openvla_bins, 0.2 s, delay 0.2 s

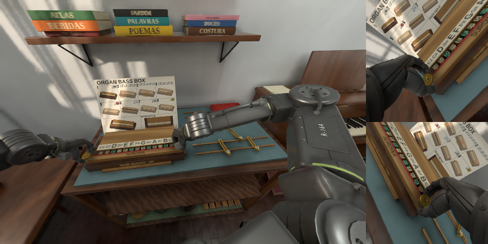R -14 103 535, 0 78 63, -57 -52 64, 33, tips 12 17 104, 20 63 105, 5 63 105, -8 33 52, -19 34 46. L -389 138 492, -1 78 63, -5 63 -78, 33, tips 14 -17 104, 20 -63 105, 5 -63 105, -8 -34 50, -18 -34 45. Base. Head -24 40. Camera 520, 0 -77 -64

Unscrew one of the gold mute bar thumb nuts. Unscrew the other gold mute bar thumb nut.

126 129 128 127 166 162 107 128 128 128 128 128 128 128 128 128 128 128 129 128 127 129 128 128 128 127 189 180 106 128 128 128 128 128 128 128 128 128 128 128 129 128 128 128 128 128 128 128 128
